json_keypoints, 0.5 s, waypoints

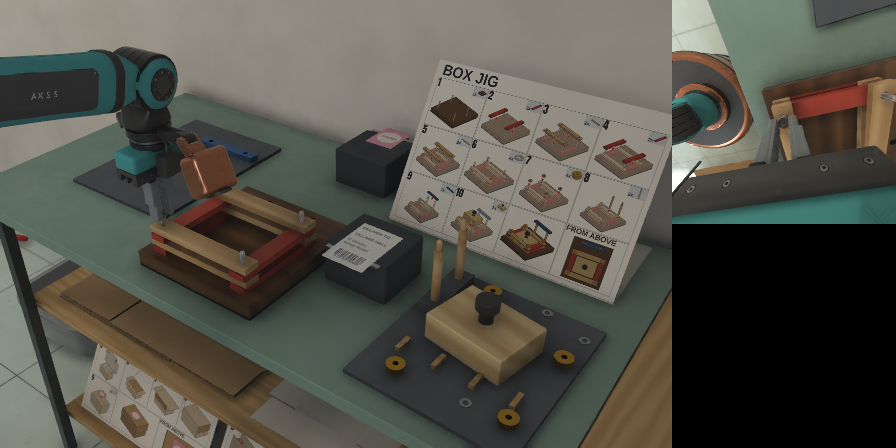R 511 -29 108, 0 0 -100, 99 -16 0, 14. Base. Camera -252 -759 730, 74 40 -54, 47 -88 -1
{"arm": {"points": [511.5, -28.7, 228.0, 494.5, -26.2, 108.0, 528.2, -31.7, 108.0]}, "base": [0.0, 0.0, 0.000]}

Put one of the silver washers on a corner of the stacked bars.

{"arm": {"points": [511.8, -28.4, 224.1, 501.9, -27.0, 104.1, 521.7, -30.2, 104.1]}, "base": [0.1, 0.0, 0.000]}
